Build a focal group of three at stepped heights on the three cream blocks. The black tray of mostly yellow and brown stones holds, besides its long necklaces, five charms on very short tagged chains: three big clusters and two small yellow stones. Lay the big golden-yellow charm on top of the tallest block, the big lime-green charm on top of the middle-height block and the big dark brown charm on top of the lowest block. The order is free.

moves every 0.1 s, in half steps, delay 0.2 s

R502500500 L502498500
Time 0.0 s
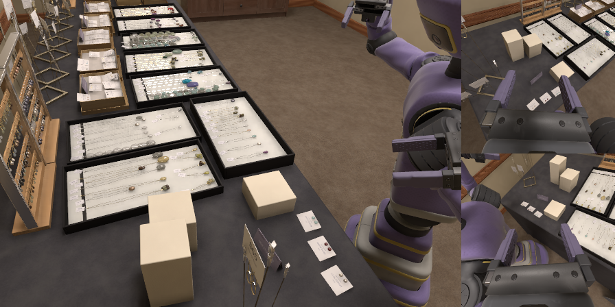C539 R579560441456544422415508552068e621587495 L559571335415540533537502593068e614604308

hold
L496498499502500498500
L486496499505500495500e481488492
L473494501508498489500e466478488
R502498498 L460494505511496486500e458472486
L448494509511496482500e446466486
L436496515515494476500e433462488
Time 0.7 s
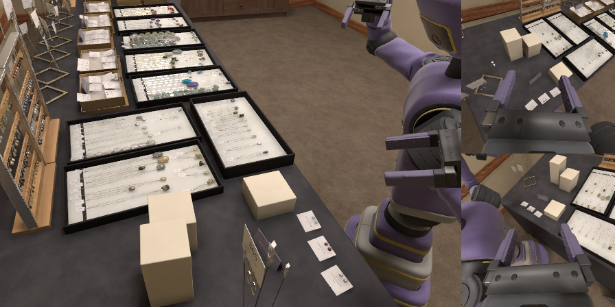C539 R578560441456544422415508552068e621587495 L555570335417543534537497593068e610601307

L425502523515492472500e424456494
L415510533512488468500e416454501
L409520544510484465500e406454511
L404532558506478465500e398458524
L406546568503474462500e393462539
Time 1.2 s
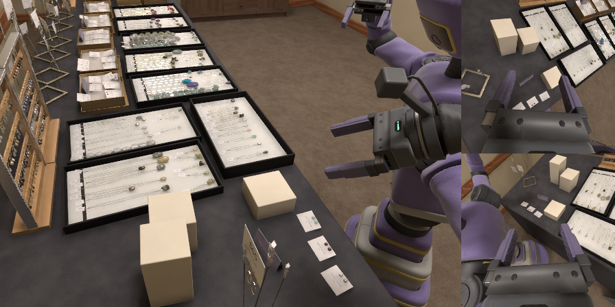C539 R578560441456544422415508552068e621587494 L535571341427559536527477593068e591590304

L410558579499472463500
L417570586494470468500
L430582591489468474500
L444590593484466479500
L458592594480468486500e422504593
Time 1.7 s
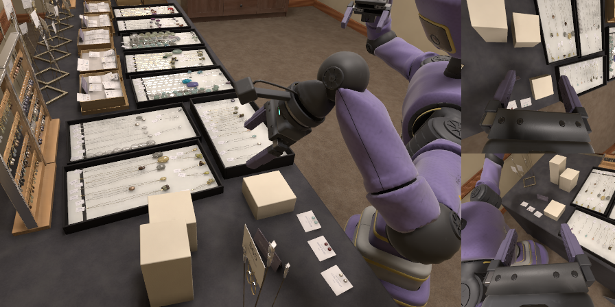C539 R578560441456544422415508552068e621587495 L507588363447583518491473596068e558581321

L473590591479470494500e438506596
L484586585478474500500
L494580578481480505500
L501572571484484509500
L509560563486486512500
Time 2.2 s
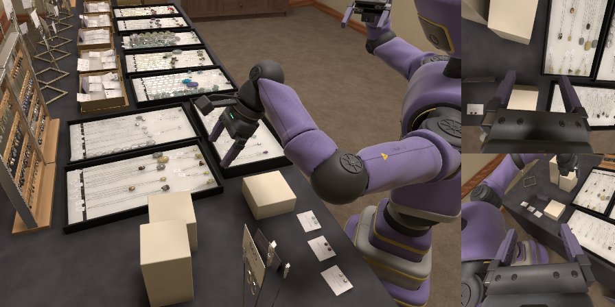C539 R578560441456544422415508552068e621587495 L497613387454588487462494592068e542584346

L513550553488490512500
L510538543492494513500
L511526530494496511500
L509518520
L504508509500498502500
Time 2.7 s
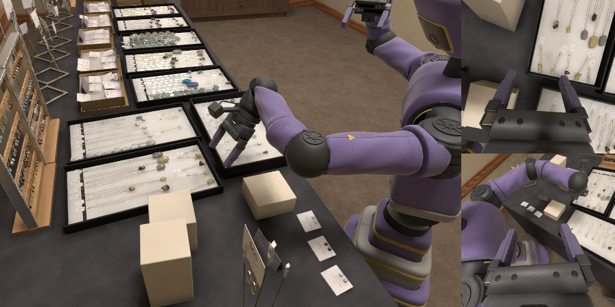C539 R579560441456544422415508552068e621587495 L499627403447580472453500588068e539590363

hold
hold
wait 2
L503498496
L505498497
L505498497
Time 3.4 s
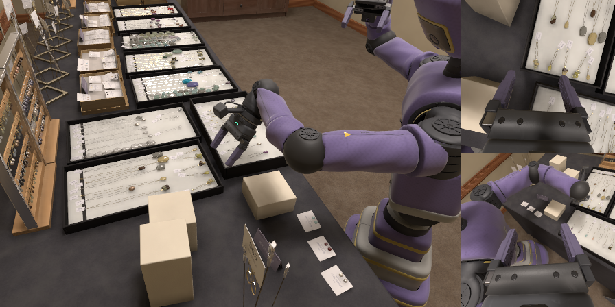C539 R579560441456544422415508552068e621587495 L499629405446579470452500588068e539591364

L503498496
hold
hold
L497508495500500502460
L491518492500498502460
L488526490500496502460
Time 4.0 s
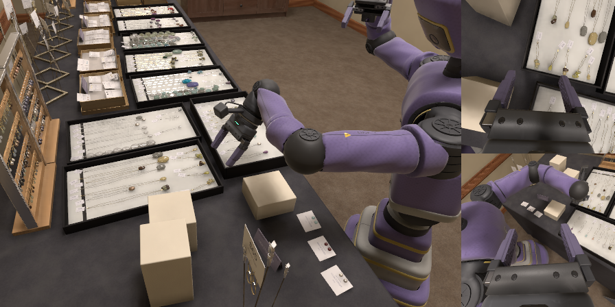C539 R579560441456544422415508552068e621587495 L499629404446579470452500588068e539591364

L486530489500496502462
L484528487499496504500
L486528487
L486528489500496502500
L488528490
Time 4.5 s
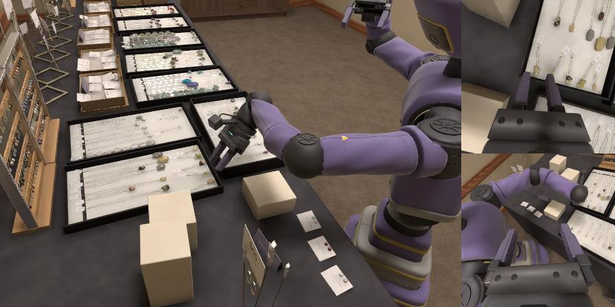C539 R579560441456544422415508552068e621587495 L495637402446577468449500586022e540595364

L491528492500498502500
L493526493
L495522493
L499518496
L501510496
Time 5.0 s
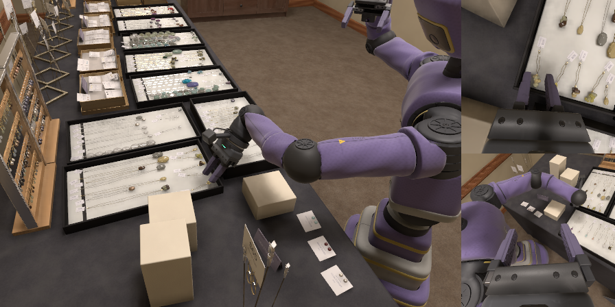C539 R579560441456544422415508552068e621587495 L492645400445577466447500585022e540598365

hold
L502498498
L502498498500500500478
hold
hold
hold
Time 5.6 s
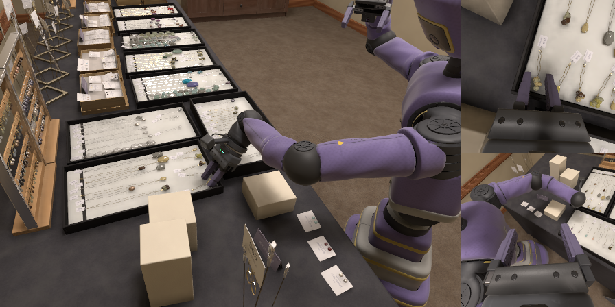C539 R579560441456544422415508552068e621587495 L491648400445577466447500585016e541599366

L502496498
L501482496
L497462493
L493442482
L489426470
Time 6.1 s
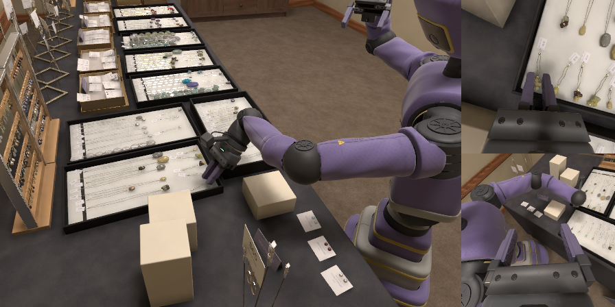C539 R579560441456544422415508552068e621587495 L491644399445577466447500585012e540597365

L488420457e498458469
L489424451e500458467
L493440458
L495460473
L499480486
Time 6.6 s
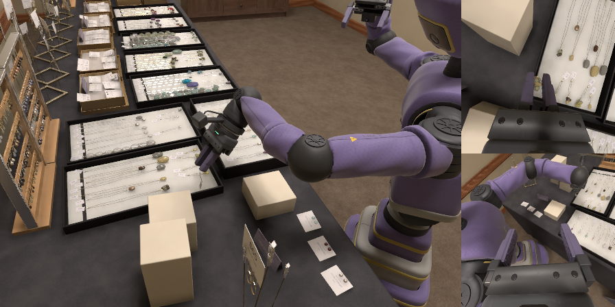C539 R579560441456544422415508552068e622587495 L487625390445577466447500585012e540588357

hold
hold
hold
hold
hold
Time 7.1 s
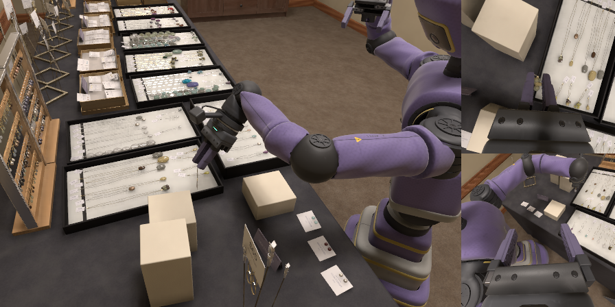C539 R578560441456544422415508552068e622587495 L487622387445577466447500585012e540586354

L502500500
hold
hold
hold
hold
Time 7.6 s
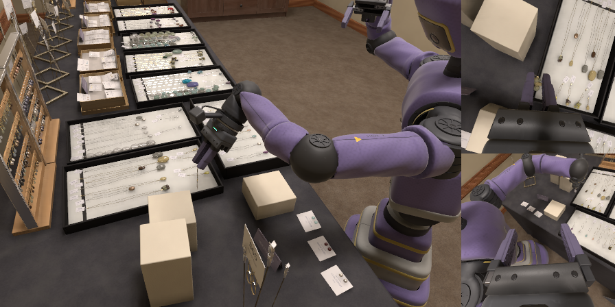C539 R578560441456544422415508552068e622587495 L487622388445577466447500585012e540586354

L489488494500500502500
L474478489
L454464483498504502500
L435452478497506504500
L426446470499506506500
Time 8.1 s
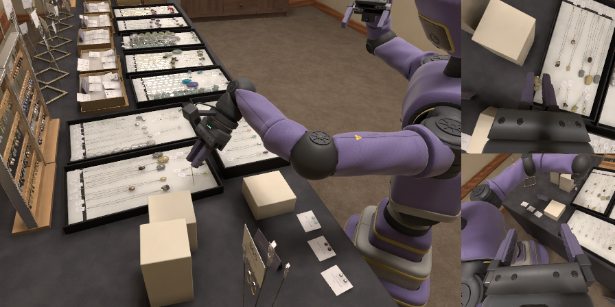C539 R578560441456544422415508552068e622587495 L480618385445576466448500585012e540584356

L428442462499508508500
L444448441497508508500
L466458419497508508500
L491470403497508506500
L511482396497508506500
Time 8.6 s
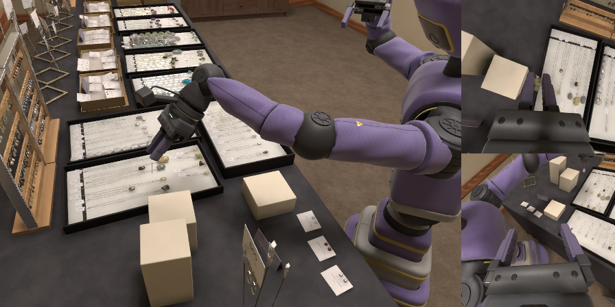C539 R578560441456544422415508552068e622587495 L463605374440573468453500588012e540579361

L520496400497506504500
L527508409500504502500
L531516420
L531518430
L530518438
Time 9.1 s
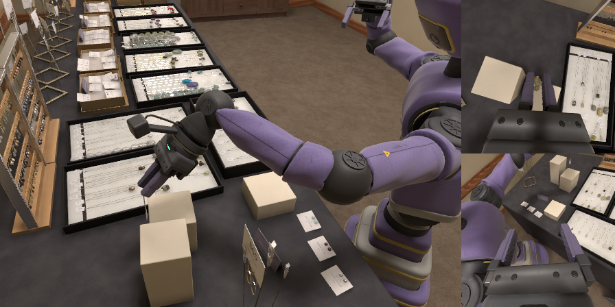C539 R578560441456544422415508552068e622587495 L467604348435570471458499591012e546581338

L526518446
L525520454
L522522459
L516520468
L512518480
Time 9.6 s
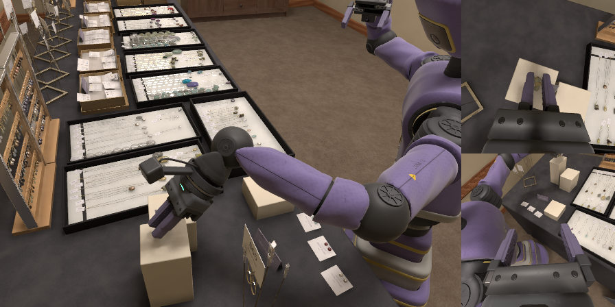C539 R578560441456544422415508552068e622587495 L473610332435570471458499591012e555584324

L508510489
hold
hold
hold
L504498503500500500516
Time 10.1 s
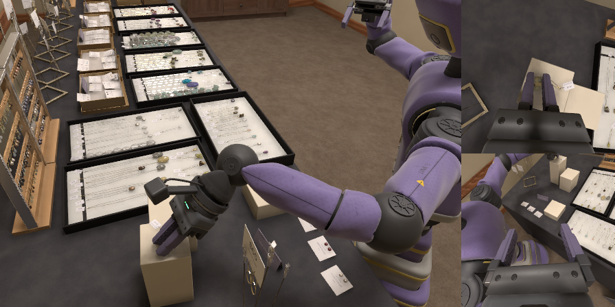C539 R578560441456544422415508552068e622587495 L475613328436571471458500591012e558585320

hold
hold
hold
hold
hold
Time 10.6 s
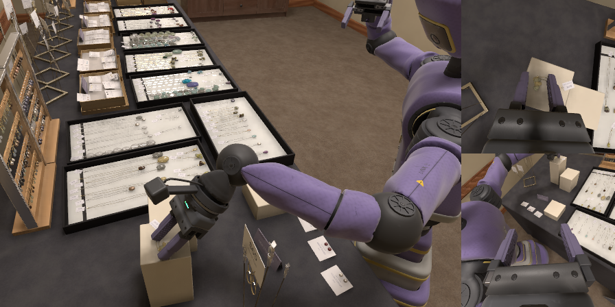C539 R578560441456544422415508552068e622587495 L475613328436571471458500591028e558585320

L508490503
L513476506
L520464522500502500500
L526456547500504500500
L525464572500506500497
L520482593500510498500
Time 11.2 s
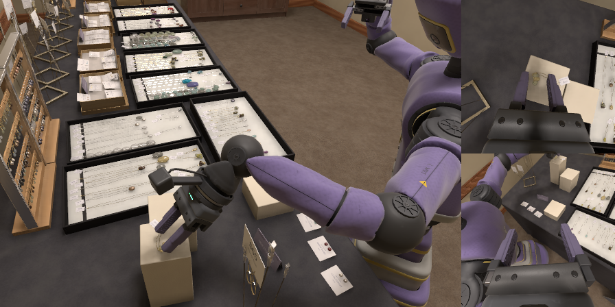C539 R578560441456544422415508552068e622587495 L478608331436571471459500591028e558584320

L516494603501512496500
L515498606501512496500e464490542
L515504606500512498500e463490548
L515508606500512498500e461492556
L515514604501512496497e465496559
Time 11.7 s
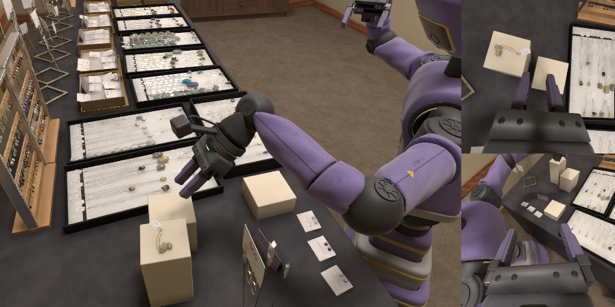C539 R578560441456544422415508552068e622587495 L482604355435572477467500594025e552582327

L515520604501512496500
L516530601500512498500
L515536596502512498500
L513542594503510496500
L514548592502510498500
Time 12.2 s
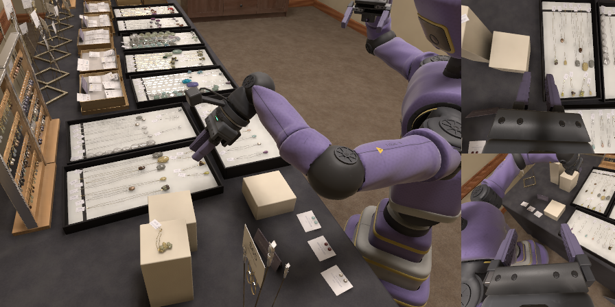C539 R578560441456544422415508552068e621587495 L486610384434574484477501597022e544582342

L514552590500512498500
L514554588500512498500
L513552586502510498500
L512550581502510498500
L512542567500508498500
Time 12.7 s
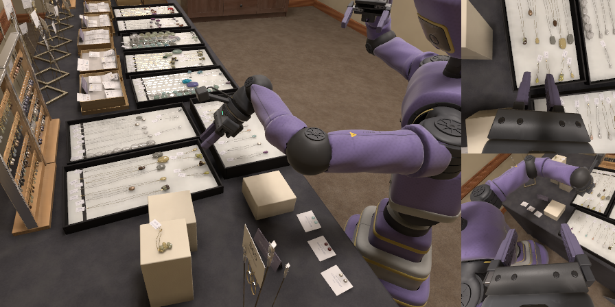C539 R578560441456544422415508552068e621587495 L489623410435575491487501599022e539588361

L510528547500506498500
L506516525
L503506507
hold
hold
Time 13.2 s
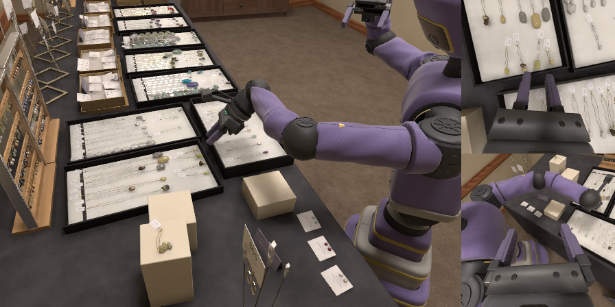C539 R579560441456544422415508552068e621587495 L491634427436577495493501600022e541593376

hold
hold
L501496496
hold
hold
hold
